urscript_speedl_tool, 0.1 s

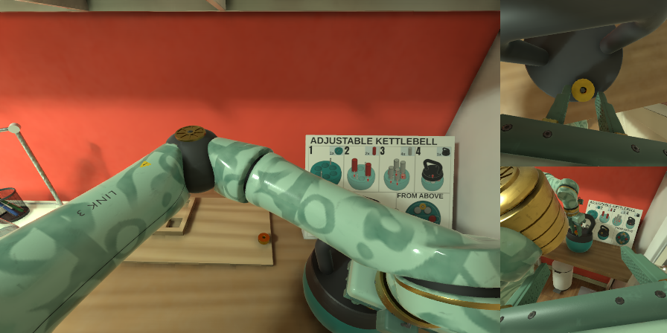R 322 220 -218, -23 19 96, 89 -36 28, 110. L 197 360 176, 15 93 34, 91 1 -42, 38. Base. Head 22 31. Camera 502, 0 52 86, 100 0 0

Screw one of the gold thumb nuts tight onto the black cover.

speedl(in_tool([0.000, 0.000, 0.000, 0.00, 0.00, 0.00]), a=5) # right
rq_move(0) # right
speedl(in_tool([0.069, -0.002, 0.030, 0.00, 0.00, 0.00]), a=5) # left
rq_move(172) # left
set_base([0.000, 0.000, 0.00])
set_head([0.00, 0.00])
